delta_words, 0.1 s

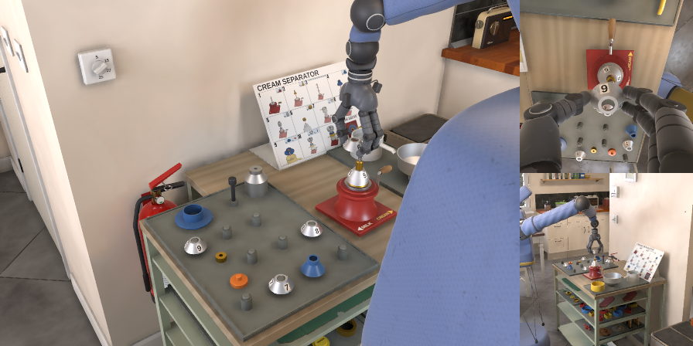R 239 613 1187, 0 100 1, 58 1 -81, 52, tips 0 -38 176, 15 37 178, -15 37 178. Base. Camera 849, -1 51 86, 100 3 0

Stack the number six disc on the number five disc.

R right 18 down 1 away 3 tipnear 1 close 15t500504499i500496500m500497499 B500500500
